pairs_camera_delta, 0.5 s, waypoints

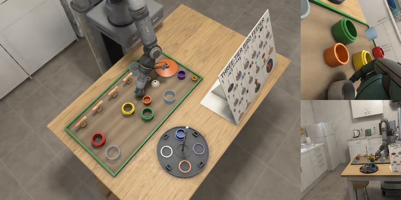R -52 -48 1128, -18 38 91, -36 83 -42, 31, tips 13 9 105, 13 70 106, 5 37 62. Base. Camera 1001, -7 -47 -88

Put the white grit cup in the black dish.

position x=+0 y=+1 z=+0 rotation rx=-0.1 ry=+0.0 rz=-0.1 grip=-8 thumb thumb_x=+0 thumb_y=+5 thumb_z=+0 index index_x=+0 index_y=-6 index_z=+0 middle middle_x=+0 middle_y=+0 middle_z=+0 | base forward=+0 left=+0 turn_left=+0.0
